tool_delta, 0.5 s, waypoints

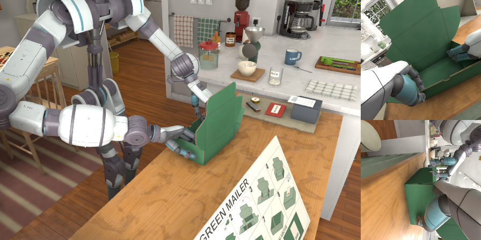R 42 683 868, 74 58 -34, 48 -12 87, 17, tips 21 42 152, 30 83 154, 6 76 155. L 87 656 1092, 1 100 -1, -83 2 56, 49, tips 21 -50 153, 31 -67 149, 7 -172 141. Base. Camera 725, -1 52 85, 100 2 0

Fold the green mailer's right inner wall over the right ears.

R503495503500498499483t503525491i500484495m500488495 L500502509494500500485t501487495i499511495m500512508 B500500500
